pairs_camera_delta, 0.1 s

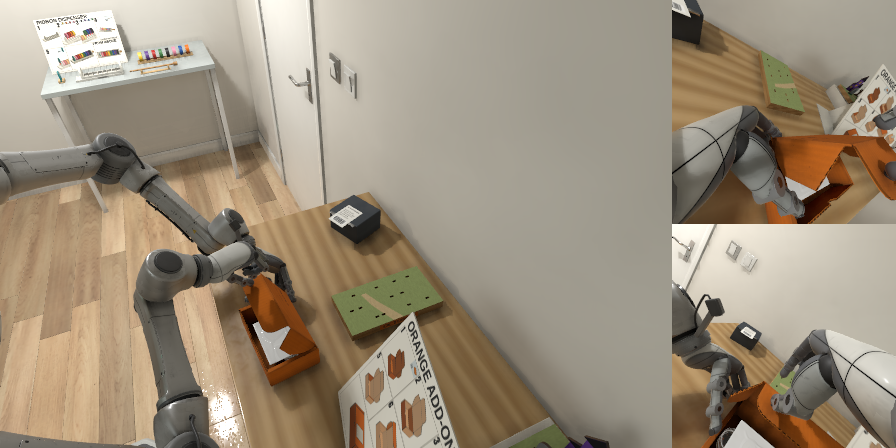R -182 114 964, 36 51 78, 70 -70 14, 16, tips 15 28 134, 17 73 136, 7 47 80, -11 43 71. L -165 185 1074, 10 88 -46, -93 -8 -36, 68, tips 9 6 133, 16 -108 135, 7 -48 81, -11 -43 71. Base. Camera 908, -4 -75 -66

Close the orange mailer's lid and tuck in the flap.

R: position x=-1 y=+13 z=+11 rotation rx=-1.5 ry=-0.9 rz=+1.1 grip=+1 thumb thumb_x=+1 thumb_y=+0 thumb_z=+0 index index_x=+0 index_y=+0 index_z=+0 middle middle_x=+0 middle_y=+0 middle_z=-1 ring ring_x=+0 ring_y=+0 ring_z=+0 | L: position x=-3 y=+1 z=-1 rotation rx=-0.2 ry=-0.5 rz=-0.5 grip=-1 thumb thumb_x=+0 thumb_y=+0 thumb_z=+0 index index_x=+0 index_y=+1 index_z=+0 middle middle_x=+0 middle_y=+0 middle_z=-1 ring ring_x=+0 ring_y=+0 ring_z=-1 | base forward=+0 left=+0 turn_left=+0.0
